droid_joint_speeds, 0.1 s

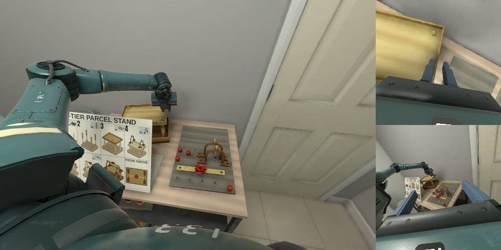R joints 1 27 37 133 -69 83 -26, 343 -233 1201, 45 89 -7, 88 -45 -12, 110. L joints 98 66 -113 88 -113 64 71, 542 484 996, 35 31 -89, 65 -76 -1, 22. Torso joints 472. Base. Head 34 40. Camera 99 48 1409, 63 43 -65, 56 -83 0

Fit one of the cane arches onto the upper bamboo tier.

[0.00, 0.00, -0.01, 0.00, -0.01, 0.00, 0.00, 0.00, 0.06, 0.01, 0.12, 0.52, 0.01, 0.17, -0.05, 0.78, 0.000, 0.000, 0.000, 0.00, 0.00, 0.00]
